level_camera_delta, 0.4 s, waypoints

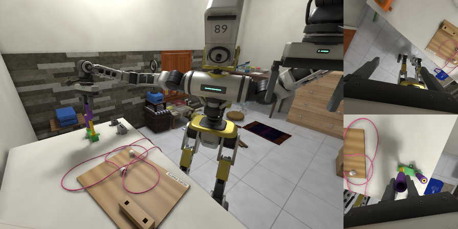R -437 326 748, -6 98 -17, -93 0 36, 27. L 294 117 331, 0 100 0, -90 0 43, 110. Base. Camera 526, 1 43 90, 100 -2 0

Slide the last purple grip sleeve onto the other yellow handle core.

R498503493501500500473 L500500500 B499500500
